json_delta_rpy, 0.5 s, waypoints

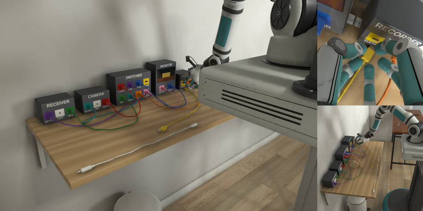R 683 -316 970, 78 -11 -62, -37 -88 -31, 27, tips 0 -22 146, 22 -6 146, 12 18 147, -14 17 148, -19 -6 147. Base. Camera -161 588 1336, 71 -59 -38, -63 -77 1

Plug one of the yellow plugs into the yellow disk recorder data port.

{"arm": {"position": {"x": 0.0, "y": 0.0, "z": -2.0}, "rotation": {"roll": 3.9, "pitch": -3.5, "yaw": -4.4}, "thumb": {"thumb_x": 0.0, "thumb_y": 0.3, "thumb_z": -1.0}, "index": {"index_x": -1.4, "index_y": 0.0, "index_z": 0.1}, "middle": {"middle_x": 0.2, "middle_y": 0.1, "middle_z": 0.0}, "ring": {"ring_x": 0.3, "ring_y": 0.4, "ring_z": -0.2}, "little": {"little_x": 0.6, "little_y": -0.2, "little_z": -0.1}}, "base": {"forward": -0.2, "left": 0.0, "turn_left": 0.0}}
